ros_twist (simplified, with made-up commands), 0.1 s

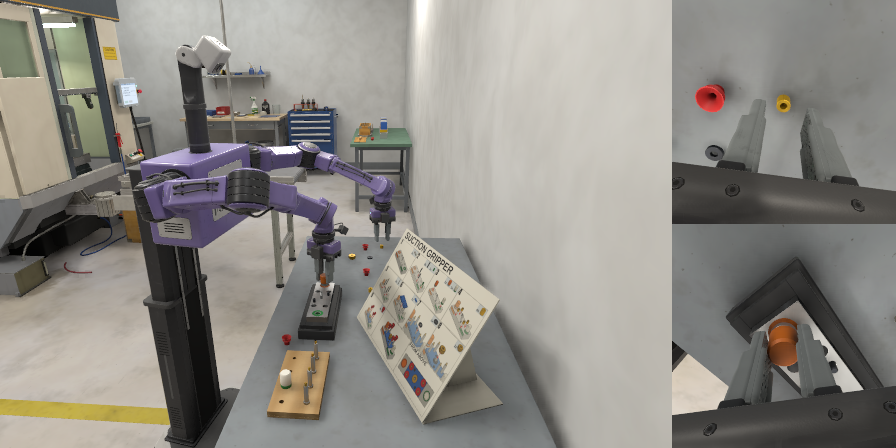R 430 4 87, 0 0 -100, 96 -28 0, 25. L 526 470 47, 0 0 -100, 90 43 0, 34. Base. Camera 803 -1137 689, -26 90 -34, 96 27 -2

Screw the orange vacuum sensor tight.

right_twist: {linear: {x: 0.000, y: 0.000, z: 0.000}, angular: {x: 0.00, y: 0.00, z: -2.03}}
right_gripper: {position: 0.014}
left_twist: {linear: {x: 0.000, y: 0.000, z: 0.000}, angular: {x: 0.00, y: 0.00, z: 0.00}}
left_gripper: {position: 0.034}
cmd_vel: {linear: {x: 0.000, y: 0.000}, angular: {z: 0.00}}
